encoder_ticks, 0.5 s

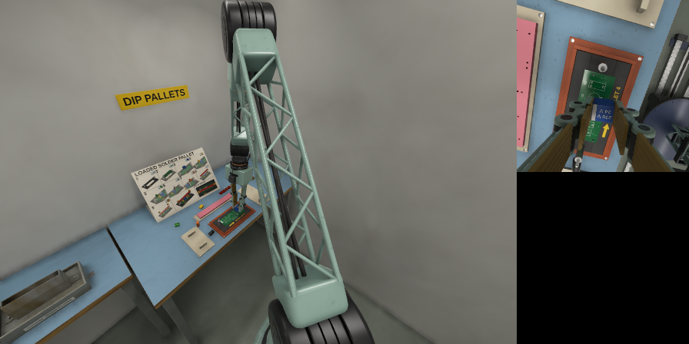R joints 33 43 114 12 30 39, 606 -330 83, -3 15 -99, -99 -13 1, 32. Torso joints 155. Base. Camera 38 144 803, 55 -62 -56, -75 -66 0
2423,2532,3347,2189,2390,2488,32,155,0,0,2048

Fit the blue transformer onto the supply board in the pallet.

2397,2553,3361,2259,2354,2521,29,155,0,0,2048
